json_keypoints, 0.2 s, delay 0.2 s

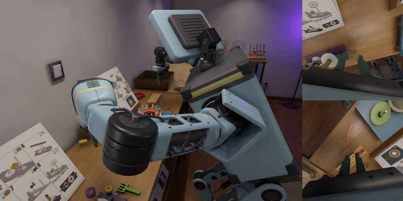R 438 -387 214, 1 1 -100, 51 86 2, 17. L 483 310 211, -1 -1 -100, -49 -87 1, 34. Base. Camera 120 774 620, 29 -86 -41, -95 -31 -4
{"right": {"points": [436.6, -388.9, 333.7, 428.7, -403.4, 213.4, 447.5, -371.6, 214.0]}, "left": {"points": [484.3, 310.5, 330.9, 470.2, 286.4, 211.1, 496.6, 333.0, 210.6]}, "base": [0.0, 0.0, 0.000]}

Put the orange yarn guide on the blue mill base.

{"right": {"points": [445.9, -424.9, 316.5, 406.3, -397.7, 203.7, 441.3, -362.8, 210.9]}, "left": {"points": [484.8, 310.3, 330.6, 470.7, 286.2, 210.8, 497.1, 332.9, 210.4]}, "base": [0.1, 0.0, 0.000]}
